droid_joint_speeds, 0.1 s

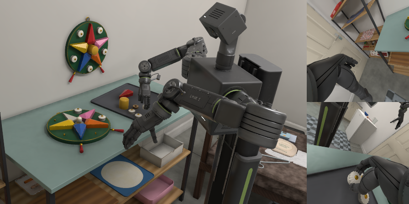R joints 84 123 -112 115 122 -66 -103, 190 -444 56, 0 0 -100, 20 98 0, 30, tips 12 17 104, 21 59 105, 5 59 105, -8 33 51, -18 33 46. L joints 134 60 -119 142 74 -73 83, 408 178 259, 0 0 -100, -100 0 0, 81, tips 13 10 103, 18 -89 104, 3 -90 105, -11 -90 102, -24 -88 86. Torso joints 702. Base. Camera 684 1003 831, -31 -84 -44, -95 30 10

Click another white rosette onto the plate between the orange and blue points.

[0.00, -0.49, 0.35, 0.27, -0.07, 0.40, 1.12, 0.81, 0.000, 0.000, 0.000, 0.000, 0.000, 0.000, 0.000, 0.000, 0.000, 0.000, 0.000, 0.000, 0.000, 0.000, -0.010, 0.01, -0.01, 0.01, -0.02, 0.02, 0.00, -0.01, 0.00, 0.000, 0.000, 0.000, 0.000, 0.000, 0.000, 0.000, 0.000, 0.000, 0.000, 0.000, 0.000, 0.000, 0.000, 0.000, -0.006, 0.000, 0.000, 0.00]
